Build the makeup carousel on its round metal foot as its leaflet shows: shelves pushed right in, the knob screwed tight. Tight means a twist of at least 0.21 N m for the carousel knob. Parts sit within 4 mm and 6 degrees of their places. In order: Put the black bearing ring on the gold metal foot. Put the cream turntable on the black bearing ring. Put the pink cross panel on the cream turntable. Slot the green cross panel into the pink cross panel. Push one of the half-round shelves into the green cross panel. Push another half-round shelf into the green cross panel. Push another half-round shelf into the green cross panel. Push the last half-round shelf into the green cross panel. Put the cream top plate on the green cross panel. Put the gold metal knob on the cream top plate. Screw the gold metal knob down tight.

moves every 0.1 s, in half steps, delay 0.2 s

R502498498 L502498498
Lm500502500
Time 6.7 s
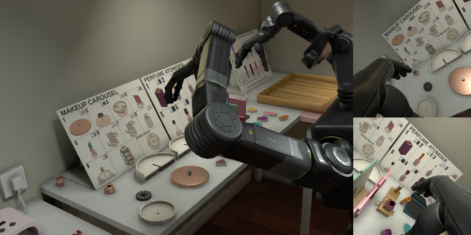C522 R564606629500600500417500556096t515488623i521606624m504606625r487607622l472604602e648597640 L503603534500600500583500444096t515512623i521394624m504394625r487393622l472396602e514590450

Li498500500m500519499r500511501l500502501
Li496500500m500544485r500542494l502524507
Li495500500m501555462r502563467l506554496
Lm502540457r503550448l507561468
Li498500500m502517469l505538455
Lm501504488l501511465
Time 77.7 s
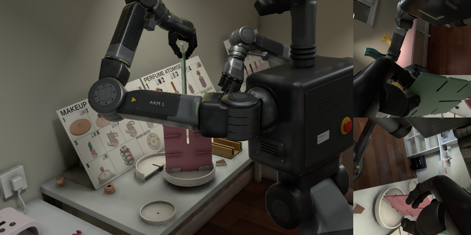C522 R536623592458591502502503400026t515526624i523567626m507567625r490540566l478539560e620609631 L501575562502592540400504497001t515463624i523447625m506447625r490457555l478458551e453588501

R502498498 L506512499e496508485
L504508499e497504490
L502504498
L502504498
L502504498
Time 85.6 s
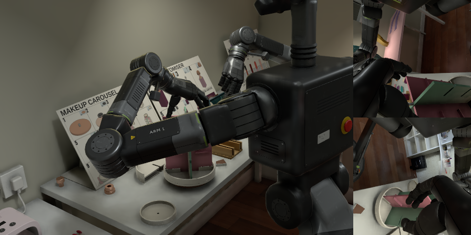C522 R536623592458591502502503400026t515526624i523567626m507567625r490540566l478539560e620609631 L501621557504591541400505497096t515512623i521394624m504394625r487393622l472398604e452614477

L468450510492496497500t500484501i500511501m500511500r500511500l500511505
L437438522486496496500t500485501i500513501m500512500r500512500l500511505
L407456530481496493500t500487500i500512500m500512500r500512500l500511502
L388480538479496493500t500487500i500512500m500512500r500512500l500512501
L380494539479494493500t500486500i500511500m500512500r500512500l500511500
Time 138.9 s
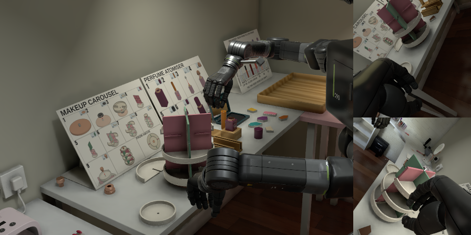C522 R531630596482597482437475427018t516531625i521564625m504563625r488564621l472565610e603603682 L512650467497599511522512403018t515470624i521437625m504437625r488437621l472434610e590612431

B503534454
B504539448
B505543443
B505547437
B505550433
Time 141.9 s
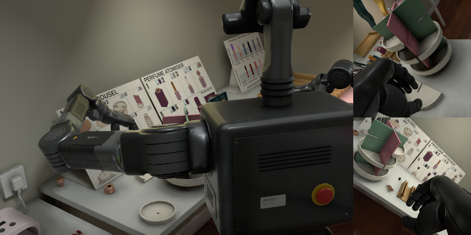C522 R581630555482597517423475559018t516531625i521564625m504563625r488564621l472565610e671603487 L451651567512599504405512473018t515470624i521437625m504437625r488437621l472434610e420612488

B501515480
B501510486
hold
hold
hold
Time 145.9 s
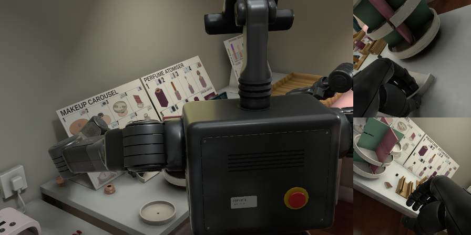C522 R581630552483597519428475565018t516531625i521564625m504563625r488564621l472565610e667603479 L454683573512599502402512483007t515465624i521442625m504443625r488443622l473444610e422625496

Lt500501500i500505500m500505500r500504500
Lt500498499i500503500m501500500r500501500l500502500
Lt501490497i500503498m500500499r500501499
Lt501482494i500505497m500501499r500501499
L500498498t502479492i500508496m500504498r500502499
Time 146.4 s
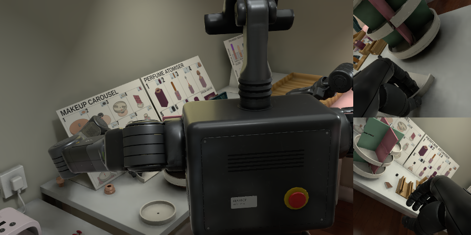C522 R581630552483597519428475565018t516531625i521564625m504563625r488564621l472565610e667603479 L454683573512599502402512483003t515464624i521446626m504447625r488447622l472448609e422625496

L500486498t501482493
L500472498i499510496
L498450500
L498434498502498498500r501503499
L492410499502492498500
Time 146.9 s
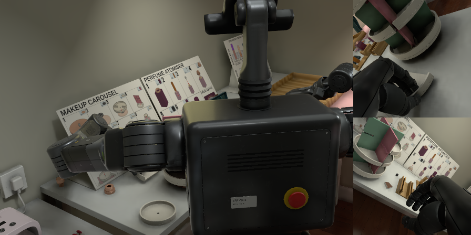C522 R581630552483597519428475565018t516531625i521564625m504563625r488564621l472565610e667603479 L454679573512599502402512483000t516461624i521445625m504447625r487446622l472449609e421623496

L486390498500484498500
L480374499500478498500e464448479
L478374499500476500500
L478374499500476500500
L480374501500476498500
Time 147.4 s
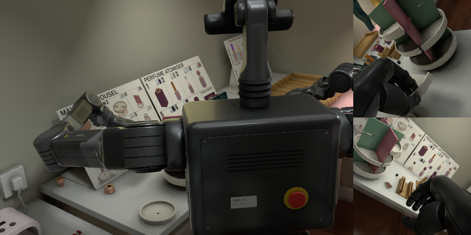C522 R581630552483597519428475565018t516531625i521564625m504563625r488564621l472565610e667603479 L451654573512599504405513470000t516461624i521445625m504447625r488446622l472449609e414613491

L478374499500478498500
L480374499502476498500
L491378491502472498500t500484494m501505497r500504498e482452482
L506388483500466498500
L526410469500460500500
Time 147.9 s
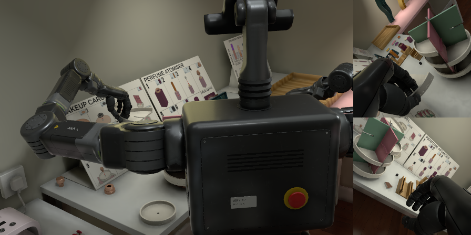C522 R581630552483597519428475565018t516531625i521564625m504563625r488564621l472565610e667603479 L446624574512599507414514452000t516461624i521445625m504447625r488447622l472449609e410603489

L548438460502458500500
L565466452502458498500
L573480447503458496500
L578490444502456498500
L582494442502456498500
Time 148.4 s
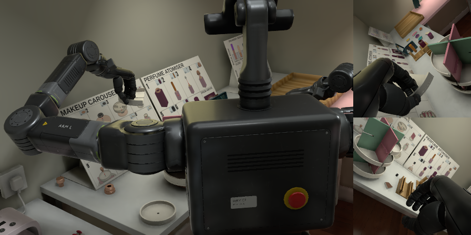C522 R581630552483597519428475565018t516531625i521564625m504563625r488564621l472565610e667603479 L457611565509599512435515426000t516461624i521445625m505447625r487447622l472449609e404597479

L584498442500456498500
L584500442500456498500
L584498444502456498500
L584498444502458498500t499484494i499511496e527480554
L584498444500456498500e541472574
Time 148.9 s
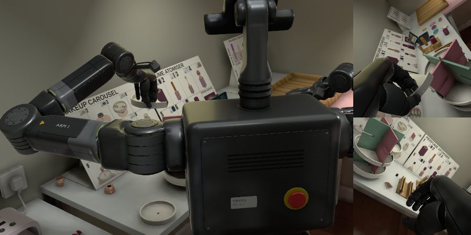C522 R581630552483597519428475565018t516531625i521564625m504563625r488564621l472565610e667603479 L477610551505599516465516408000t516461624i521445625m505447625r487447622l472449609e405595480

L582498444500456498500
L582498444500456500500
L584498442500456500500e597444607
L584498444500458500500e614412598
L584498444500458500500e627384575
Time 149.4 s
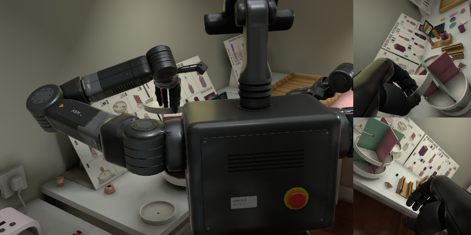C522 R581630552483597519428475565018t516531625i521564625m504563625r488564621l472565610e667603479 L496610538500598518500518402000t516461624i520445626m505447625r487447621l472449609e420587501

L582498444500456500500e641382561
L578502446500456500500e652394544
L573510451500456502500e652408528
L566520460502456502500e644418511
L552544473502456500500t498485494e631440501
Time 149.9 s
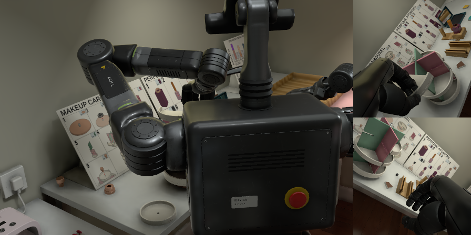C522 R582630552483597519428475565018t516531625i521564625m504563625r488564621l472565610e667603479 L516611525493598517534519408000t516461624i520445626m505447625r487447621l472449609e452561515

L536564489502458500500e611458496
L513588510500462500500e585474495
L494602528500466500500e571482493
L484598544500472500500e553498499
L484576548500480500500e533516508
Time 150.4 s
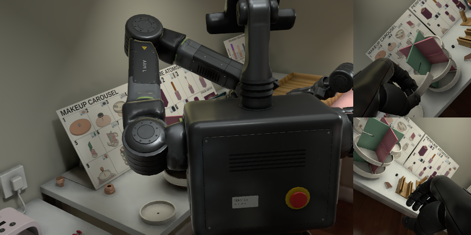C522 R582630552483597519428475565018t516531625i521564625m504563625r488564621l472565610e667603479 L523628524486598515563520425000t516461624i520445626m505447625r487447621l472449609e477552515

L489546535500488498500
L494518515
hold
hold
hold
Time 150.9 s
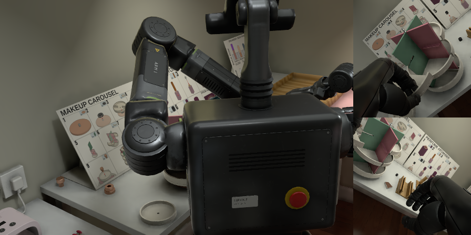C522 R582630552483597519428475565018t516531625i521564625m504563625r488564621l472565610e667603479 L521639531485598514570520431000t516461624i520445626m505447625r487447621l472449609e481554516

L497498508503502504500
L494496517505502507500e503512506
L494496517503502506500
L496498512
L497498508
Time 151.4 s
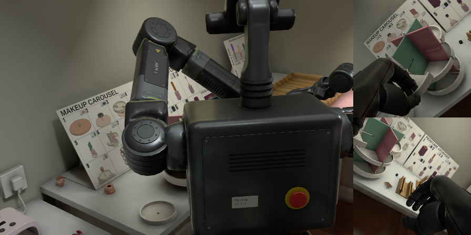C522 R582630552483597519428475565018t516531625i521564625m504563625r488564621l472565610e667602479 L520639534482597516569523431000t516461624i520445626m505447625r487447621l472449609e481556517

L497498506
L497498506
L497498506
L497498508
L497498510
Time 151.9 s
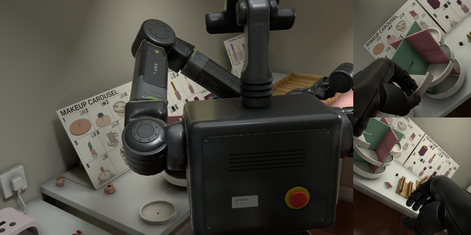C522 R582630552483597519428475565018t516531625i521564625m504563625r488564621l472565610e667603479 L520639536482597516568524431000t516461624i520445626m505447625r487447621l472449609e480556517

L497498520t497485495i500512495
L496498528
L496496534
L496496532
L496496528502500500500
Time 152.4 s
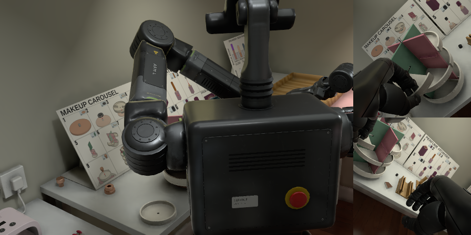C522 R582630552483597519428475565018t516531625i521564625m504563625r488564621l472565610e667603479 L519639541482597515568524431000t515462624i522446625m505447624r487447622l472449609e479557517

L497498522
L498498516
L498500512e495516507
L498498512e491514507
L496498516e496508503
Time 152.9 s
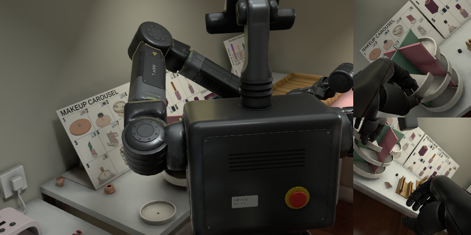C522 R582630552483597519428475565018t516531625i521564625m504563625r488564621l472565610e667603479 L519639547482597516568524431000t515462624i522446625m505448624r487447622l472449609e478558518

L496496518502500500500
L498496518
L498496518504500501500
L498496518
L496496516502502500500
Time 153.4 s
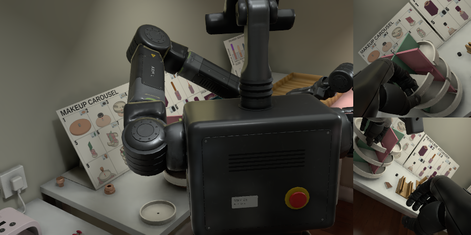C522 R582630552483597519428475565018t516531625i521564625m504563625r488564621l472565610e667603479 L519638551482597517569525432000t515462624i522446625m505448624r487447621l472449609e477559519

L496496512
L497498510
L499500506502502502500
L499502504
L500502500499502504500t498484494m500504499
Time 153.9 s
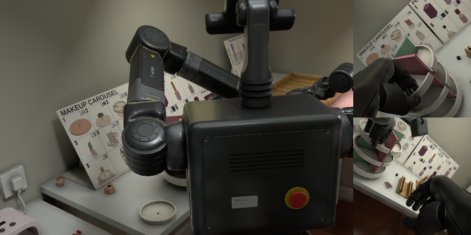C522 R582630552483597519428475565018t516531625i521564625m504563625r488564621l472565610e667603479 L519639555482597518568525431000t515462624i522445625m505448624r487447621l472449609e477560519

L498504500499500504500
L498504500499500504500
hold
L496498501498500498500
L496496501499502496500
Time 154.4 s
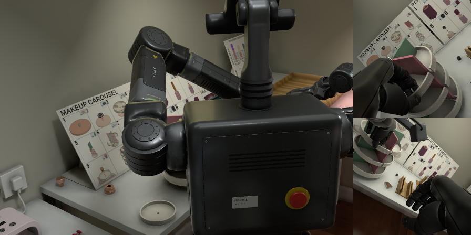C522 R582630551483597519428475565018t516531625i521564625m504563625r488564621l472565610e667603479 L519639555479596518567527431000t516462624i522445625m505448625r488448621l472449609e478561519

L496492501499502494500
L496494503
L497494506
hold
hold
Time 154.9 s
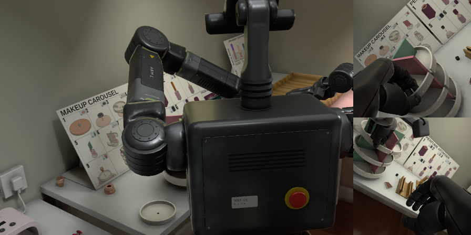C522 R582630552483597519428475565018t516531625i521564625m504563625r488564621l472565610e667603479 L518638556482597517567524430000t516462624i522445625m505448625r488448621l472449609e476560519

hold
hold
hold
L496498497
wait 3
L498500500498500500500t499492498i499506498m500502499r500501499
Lt500499500i500501500m500501500r500501500
Lt500501500i500499500m500499500r500499500l500499500
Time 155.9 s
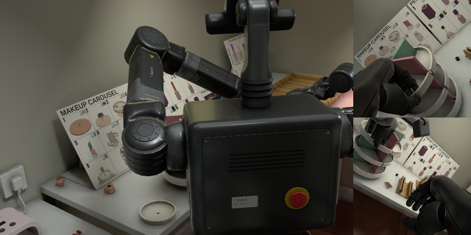C522 R582630552483597519428475565018t516531625i521564625m504563625r488564621l472565610e667603479 L518638556482597517567524430000t516462624i522445625m505448625r488448621l472449609e476560519

Lt500501500i500498500m500498500r500498500l500498500
Lt499502500i500498500m500497500r500497500l500497500
Lt499502500i500497500m500497500r500496500l500496500
Lt499507499i500494500m500491500r500491500l500491500
Lr500492500
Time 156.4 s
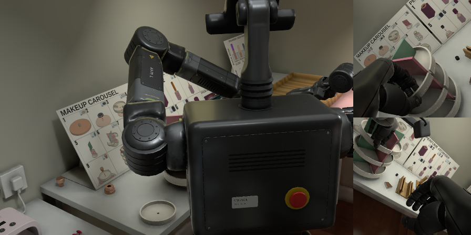C522 R582630552483597519428475565018t516531625i521564625m504563625r488564621l472565610e667603479 L518639556482597516567524430006t516465625i521443626m505445625r487446621l472446609e475560519

Lt500503500l500492500
Ll500495500
L499492496t500499500r500499500
L501482494
L505472493
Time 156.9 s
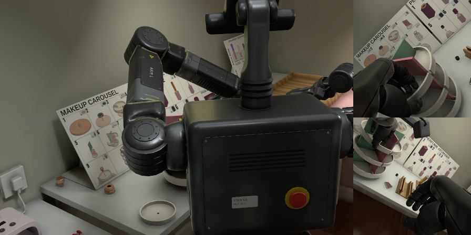C522 R582630552483597519428475565018t516531625i521564625m504563625r488564621l472565610e667603479 L518639556482597516567524430018t515470625i521437626m505437625r487437621l472435609e475560519

L508468489
L520470474
L538476457e538482491
L552484442e547496498
L559486437e545518508
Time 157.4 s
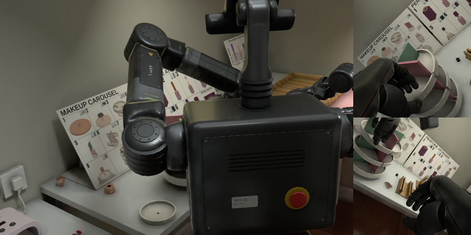C522 R582630552483597519428475565018t516531625i521564625m504563625r488564621l472565610e667603479 L521633553482597516567524430018t515470624i521437626m505437625r487436621l472435609e478557517

L545490447e532532514
L522494471e517524510
hold
hold
L498498500
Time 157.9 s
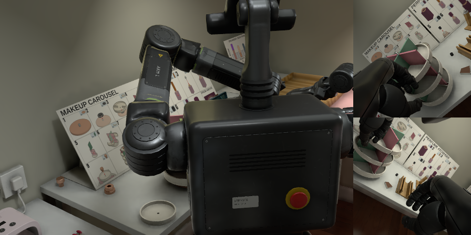C522 R582630552483597519428475565018t516531625i521564625m504563625r488564621l472565610e667603479 L532630542482597516567524430018t515470624i521437626m505437625r487436621l472435609e484561519

hold
Lt500504501i500494501m499497501r500501500
Lt499517503i501480503m500486503r501511493l502505499
Lt500532501i502467500m501472502r502524473l506520487
Lt500536498i502466497m502466500r502521458l507526471
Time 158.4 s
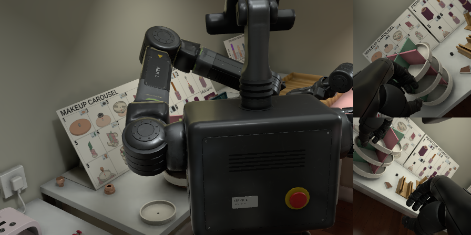C522 R582630552483597519428475565018t516531625i521564625m504563625r488564621l472565610e667603479 L532630542482597516567524430023t515472625i522433627m504435626r488437621l472435609e484561519

Lt501526496i501477496m502472498r502511460l504519461
Lm501483497r500501476l501507469
Lr500497490l500500481
Lr500499495l501500494
Lr500499497l501500498
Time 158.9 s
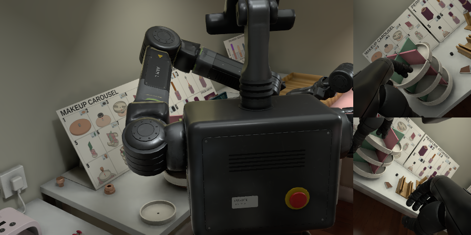C522 R582630552483597519428475565018t516531625i521564625m504563625r488564621l472565610e667603479 L532630542482597516567524430096t515511623i524395625m506395626r490461571l479462566e484561519

Rt499499500i500501501 Lr500500498l500500498
Rt499489502i500514502m500507501r499502500 Lr500500498
Rt496466500i500538497m500523501r499514502l499508500
Rt500447490i500553487m500546494r499535499l497523498 Ll500499499
Rt500449483i500546484m500555485r500552489l494544488
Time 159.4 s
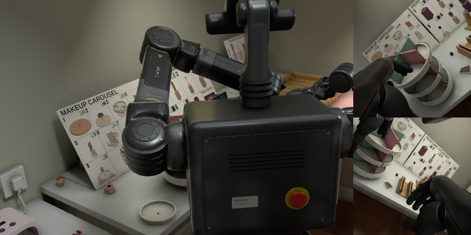C522 R582630552483597519428475565043t514518627i521580627m504572627r487568622l472567610e667603479 L532630542482597516567524430096t515512623i523395625m506393625r490460566l479462560e484561519

Rt500466482m500538485r501546485l498547477
Rt501484489i500514491l499530481
Ri500506495m500509494r501512493l503513489
Rt501498497m500506496r500507494l501507492
Rl501504495
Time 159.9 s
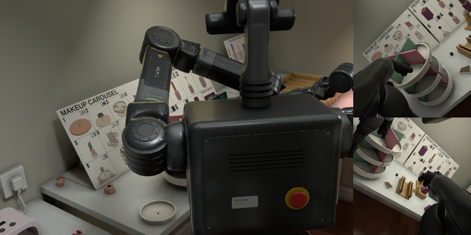C522 R582630552483597519428475565096t515465608i521629608m504626611r488626608l468621588e667603479 L532630542482597516567524430096t515512623i523395625m506393625r490460566l479461560e484561519

hold
hold
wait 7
R461510471498492498500t500503504i500496504m500496504r500497504l501497504 L472478464t500492501i500504500m500505500
R427520444497484496500t500504505i500495504m500495504r500495505l502496505 L445460430t500486501i500510500m500510500e466438469
R401528423497480494500i500494504m500495504r500496504l502496505 L421450411t499485501i500511500m500513500e455398442
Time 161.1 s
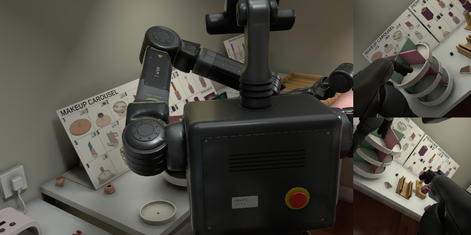C522 R582630552483597519428475565096t515464606i521629607m504630608r488630604l469625584e666603480 L531630542482597516567524430096t516512623i523396625m506393625r490460566l479461560e483560519

R400526420497480494500t500503503i500494504m500495504r500495504l501496505 L408452413t499487500m500513500e452384423
R401528423497480494500t500503502m500495504r500495504l501497503 L395466436498500500500t500487500i500508499m500513500e422420433
R403528427495478495500t500503503 L384478465496500497500t500487500i500512500m500512500e395446438
R401530426495478495500t500503502i500499501 L375496496495500495500t500493500i500512500m500512500e376472443
R400528428495478495500t500500499i500501500 L373502516495500495500t500496500i500505500m500505500e366494446
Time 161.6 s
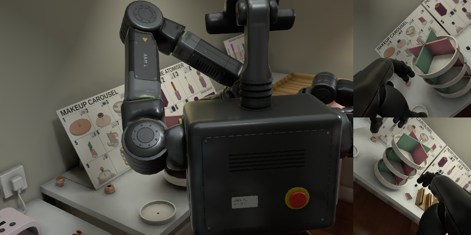C522 R560637534485598513418480553096t515470612i521621614m504622615r488623611l471618591e658610494 L512621525483597516567523429062t515490624i523412625m506413625r490460566l479461560e466540505

R398528428497480494500t500504502i500498502m500498501 L372508524494502497500t500498500i500505500m500505500e357520449
R396526434497480494500t500501500i500501500m501500500 L374508526494502497500i500501500m500501500e347548448
R390522443497478494500t500505503i500498501m500499501 L374510526495500495500t501492499i500505500m500504499r500500498l500500498
R385518455497476494500t500509505i500495502m500497501 L374510526497500496500t500499500i500501500m500501500r500500501l501500500
R381512472497478494500t500512506i500493503m500496501 L374510526497500496500t500494499i500504499m500504499r500500499l500500499
